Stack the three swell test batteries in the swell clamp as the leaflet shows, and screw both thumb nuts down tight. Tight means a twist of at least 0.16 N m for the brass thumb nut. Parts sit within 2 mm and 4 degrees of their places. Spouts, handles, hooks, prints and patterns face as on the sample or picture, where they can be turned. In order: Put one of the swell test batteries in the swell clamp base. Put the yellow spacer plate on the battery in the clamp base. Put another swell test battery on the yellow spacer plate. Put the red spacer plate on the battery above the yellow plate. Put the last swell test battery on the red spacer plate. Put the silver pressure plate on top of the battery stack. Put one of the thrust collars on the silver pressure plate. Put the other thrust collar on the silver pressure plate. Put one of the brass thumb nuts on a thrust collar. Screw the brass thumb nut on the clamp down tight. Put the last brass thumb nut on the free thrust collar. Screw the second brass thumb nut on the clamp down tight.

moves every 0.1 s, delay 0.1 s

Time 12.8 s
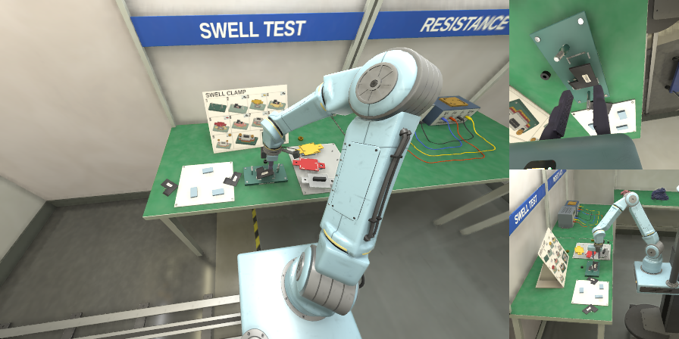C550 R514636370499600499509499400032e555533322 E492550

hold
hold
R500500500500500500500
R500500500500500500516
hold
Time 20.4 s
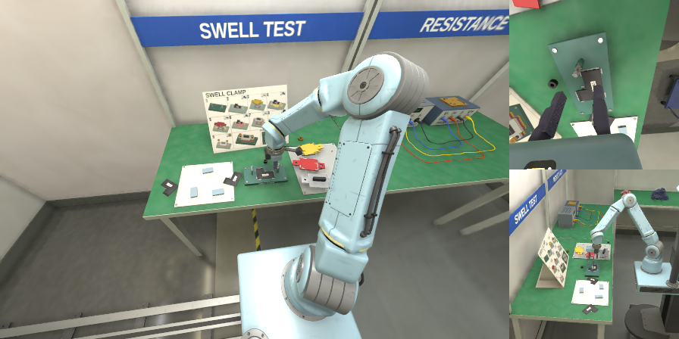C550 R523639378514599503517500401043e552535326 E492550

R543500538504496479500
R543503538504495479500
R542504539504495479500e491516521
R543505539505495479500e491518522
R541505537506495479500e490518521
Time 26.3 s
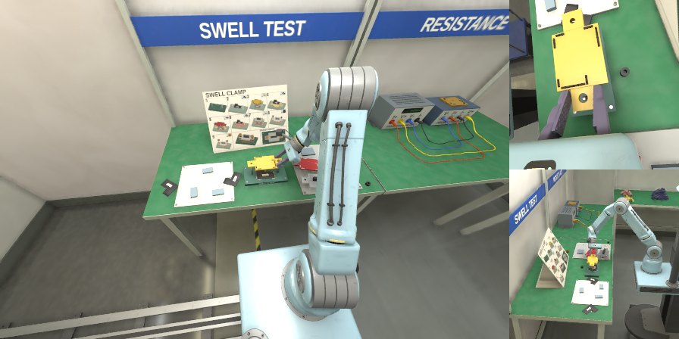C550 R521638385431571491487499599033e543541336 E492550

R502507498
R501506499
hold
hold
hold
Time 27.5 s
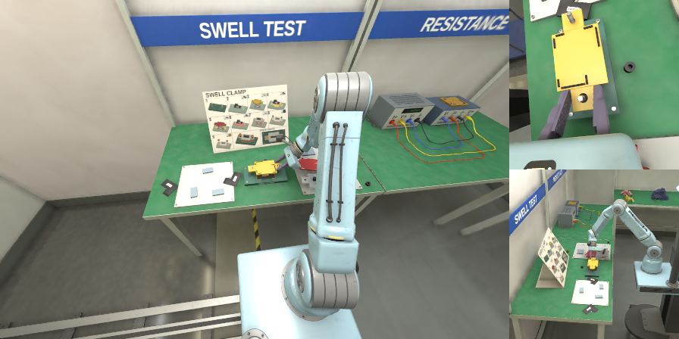C550 R522646384430571491487500599033e544546340 E492550

R500517500
R500510500
R500506500499500500510
R500503500500499500508
R500501500500499500500
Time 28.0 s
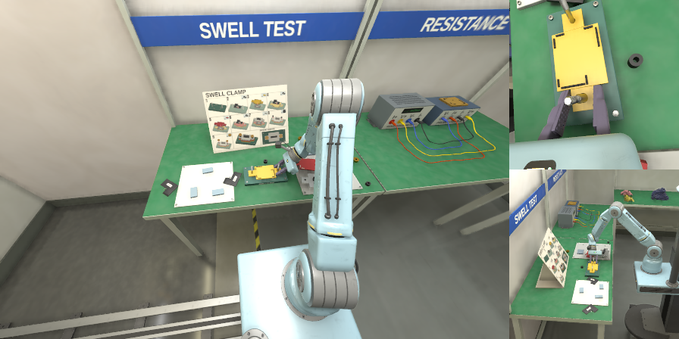C550 R522654384430571491487500599036e545550345 E492550

hold
hold
hold
hold
R500490501
R500479502
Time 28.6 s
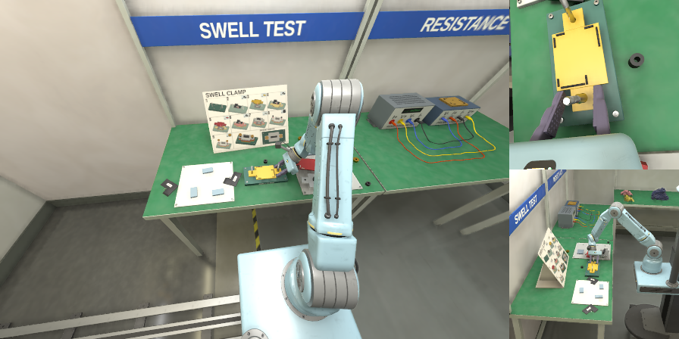C550 R522653384430571490486500599041e544550344 E492550

R499463501
R497452500
R487450499501502497500
R473460498501505495506
R458475496501507492500
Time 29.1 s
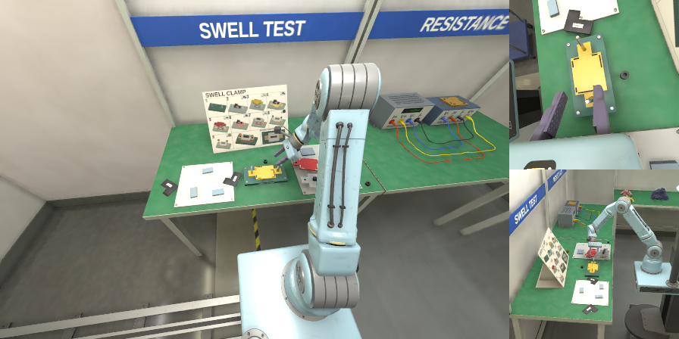C550 R518632384432573492488500599041e541539333 E492550

R450489495501508490500
R445499495501509490500
R446502495501510490500
R447505495500509490500
R446506494500509489500
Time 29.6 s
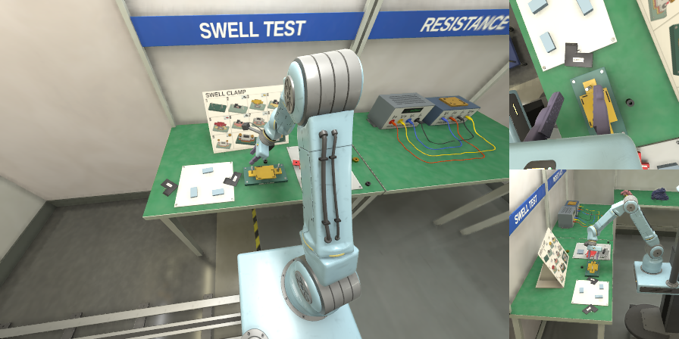C550 R491628381446584503504499600047e524531320 E492550

R447508494500509489500
R446509494500509490500
R446510494499509490500
R448509494499509490500
R446509494498509489500
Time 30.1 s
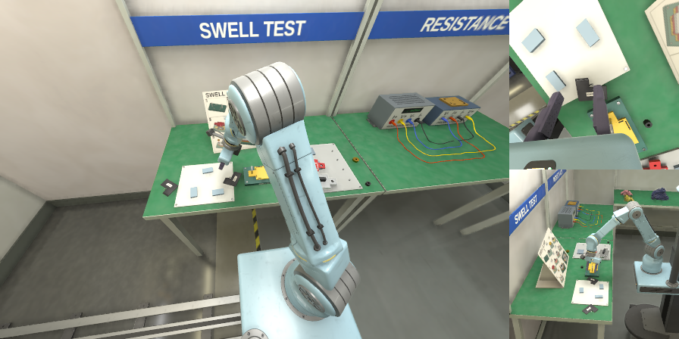C550 R458633377467594510522497598047e497536311 E492550

R448510494498509490500
R447510493498509490500
R446509493498509490500
R447510494498509490500
R448510493497509490500
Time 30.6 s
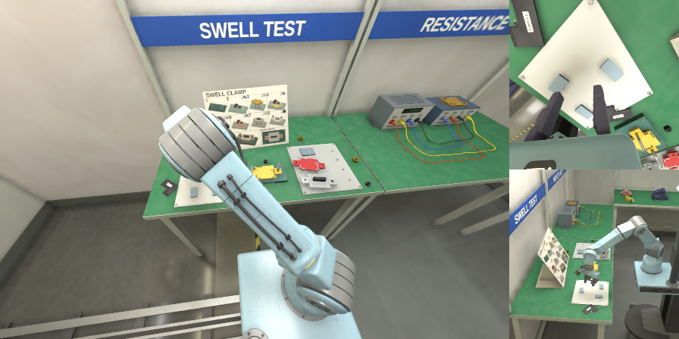C550 R433638374485598511535495593047e476548305 E492550

R448509493497509491500
R452509494497508492500
R457510494497507493500
R462512495497506493500
R469512496497505495500
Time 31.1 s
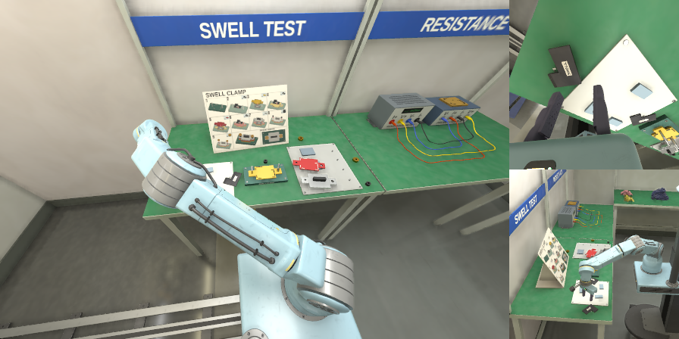C550 R405644370504600505549493587047e455577307 E492550

R481513498498503497500
R491512499
R497510500
R499505500
hold
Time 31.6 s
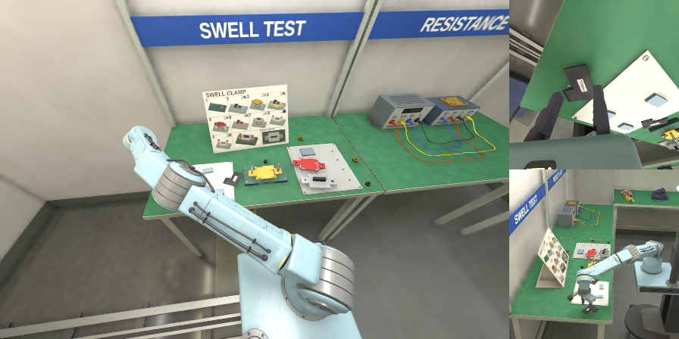C550 R400649369507600503551493585047e453586310 E492550

hold
hold
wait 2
R500511500
R499521499501500499500
R499522498
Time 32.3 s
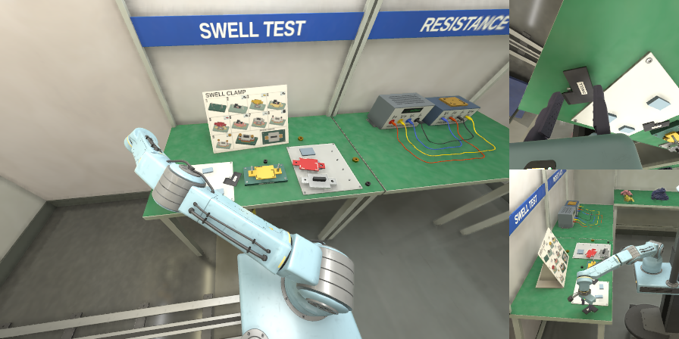C550 R400652369507600503551493586047e452587310 E492550

R500515498
R500510499
R499506498500499501486
hold
hold
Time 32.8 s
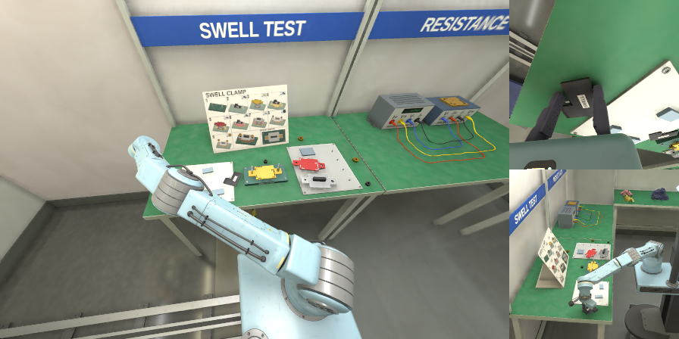C550 R399659368507600504551493586038e451590309 E492550

R499500500
hold
R500500500500500499493
hold
R500500500500500500504
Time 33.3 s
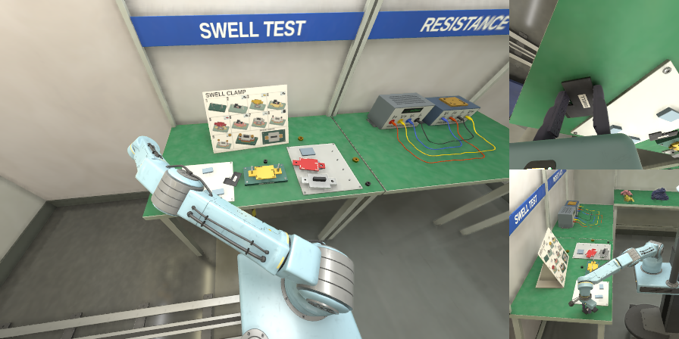C550 R399659368508600504551492586038e451590309 E492550

hold
hold
R503485500500497500500
R509471500500492500500
R521473500500481501500
R532484501499470500500
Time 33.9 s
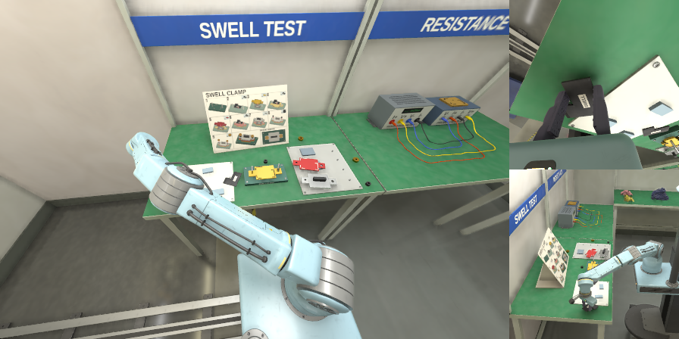C550 R401652368507600505546492589038e452585308 E492550

R538490501499464500500
R541492501499461500500
R541494501499461500500
R540494501499462500500
R539495501499462500500
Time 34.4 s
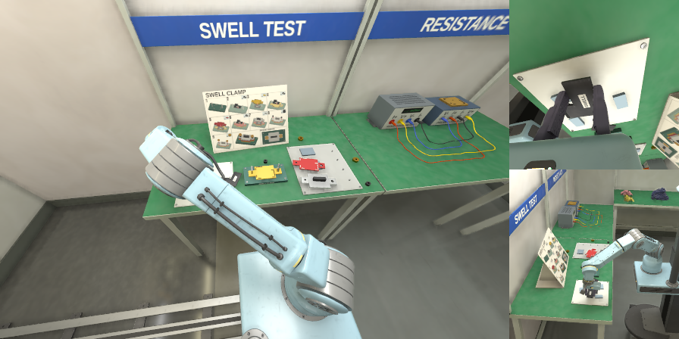C550 R422646369501600507475494597038e467558307 E492550

R541494500499462500500
R540494500498463499500
R540494500498462499500
R540494501499461499500
R540494500499462500500
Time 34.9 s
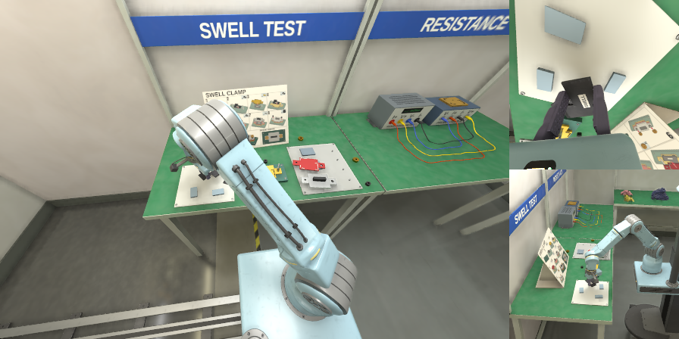C550 R442644369498600505422496562038e482546312 E492550

R540494500499462499500
R540494500499463499500
R540494500499462499500
R540495501500462499500
R539495500500462499500
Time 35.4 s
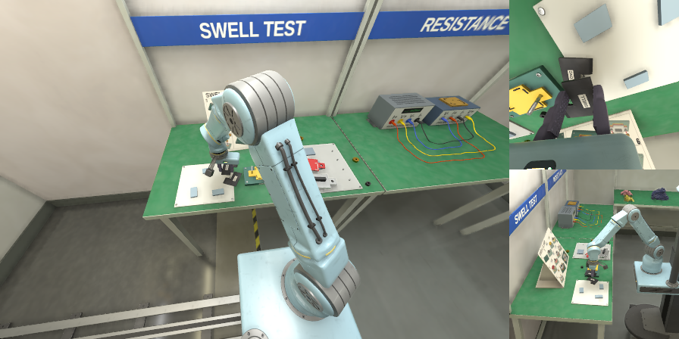C550 R464641369497600501400497495038e501537317 E492550

R539494500500462499500
R540494501500462499500
R541495501500462499500
R541496500500462499500
R540496500500462499500
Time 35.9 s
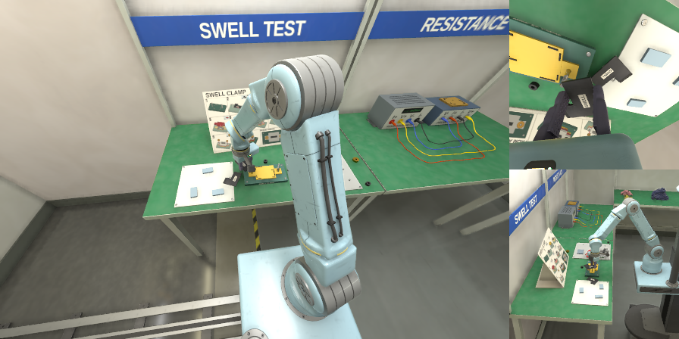C550 R488638370499600500433499425038e522531319 E492550

R539495501501462499500
R540496501501462499500
R538498500500464500500
R533501500500468500500
R523505500501478500500
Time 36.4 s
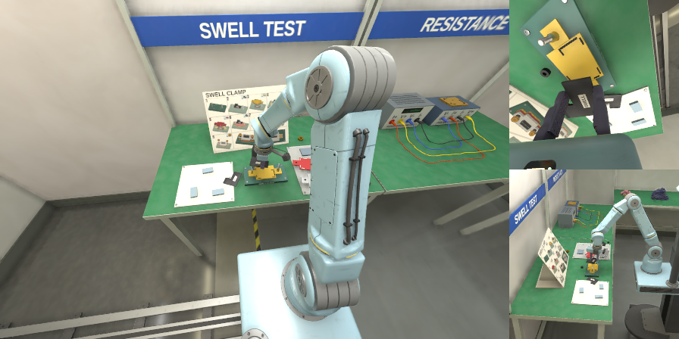C550 R508636370500600500491500400038e534529317 E492550

R513508500501488500500
R505508500500494500500
R501505501
hold
hold
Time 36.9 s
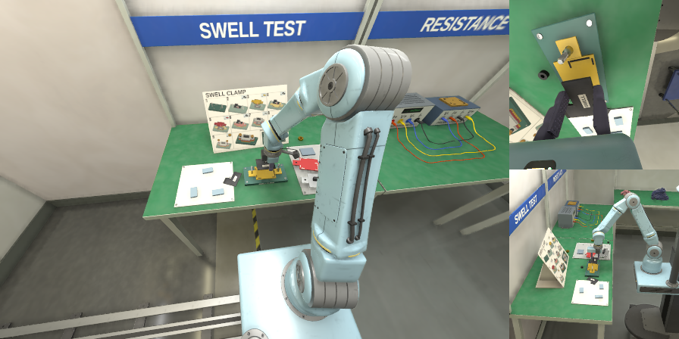C550 R515639370500600501514501401038e538529319 E492550

hold
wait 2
R501515500
R501529501
R500531501
R500524500
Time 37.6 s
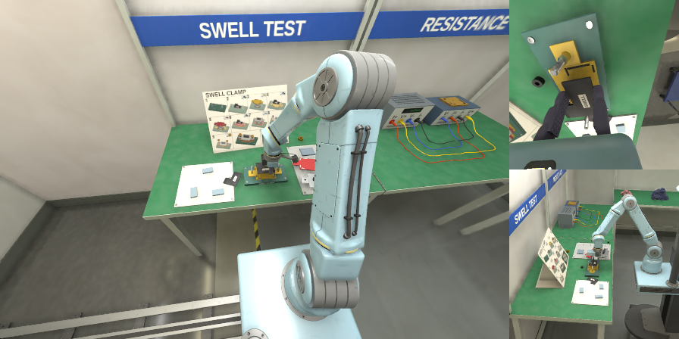C550 R515647371500600500514500401038e537532323 E492550

R500515500
R500509500500500500510
R501503500500500500508
hold
hold
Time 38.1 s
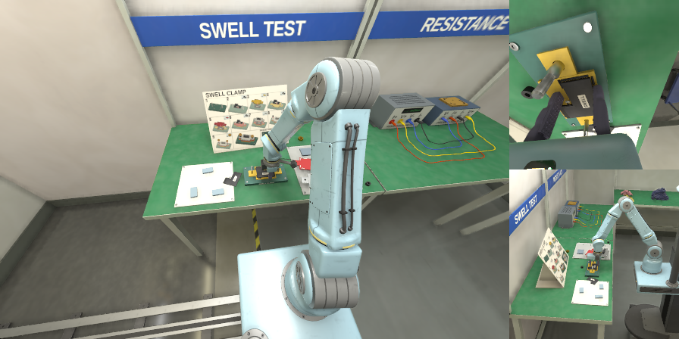C550 R515653371500600500514500401046e536536329 E492550

hold
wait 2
R500491499
R501480499500500499500
R507468502501501495500
R515463508501503489497
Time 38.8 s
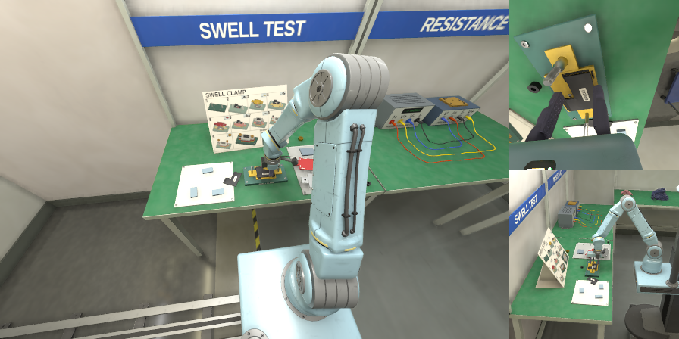C550 R515648371502600501514500401046e537534326 E492550

R531474517501507478500
R545490524501510469500
R550501528500511464500
R552504528499511463500
R548508526498511465500
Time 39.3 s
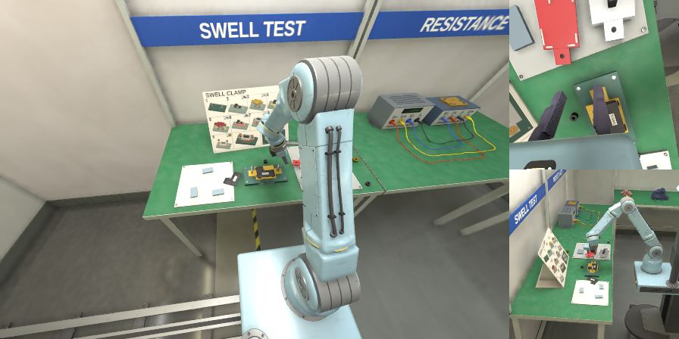C550 R539639383554584497496499400043e523538329 E492550

R540510521498509470500
R526511513498506480500
R513511507498503489500
R505508502
R501506501
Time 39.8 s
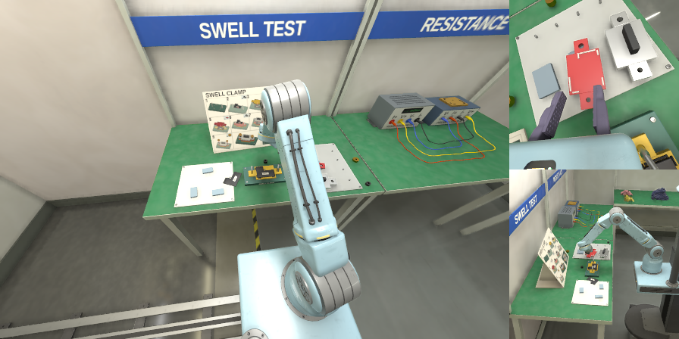C550 R551644390577563488485499401043e515551341 E492550

hold
R500502500
hold
hold
hold
R500512500500499500500
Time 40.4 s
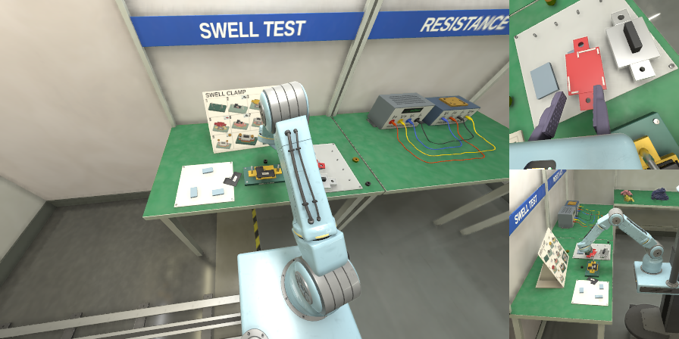C550 R551645390577563488485499401043e514552342 E492550

R500524499
R500525500
R500518501
R500510502
R500505502500500500482
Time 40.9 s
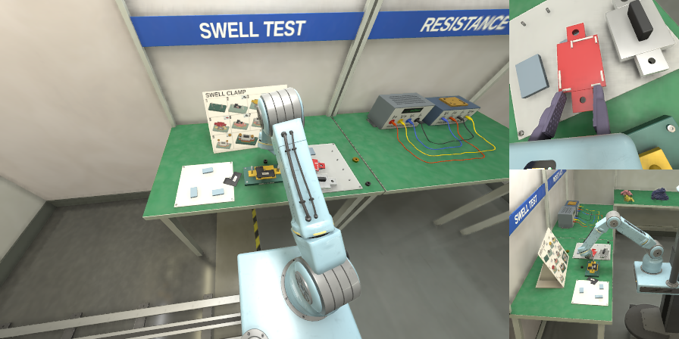C550 R551654390577563489486499401043e513557346 E492550

R500502502
R500501501
R500500500500499500500
hold
hold
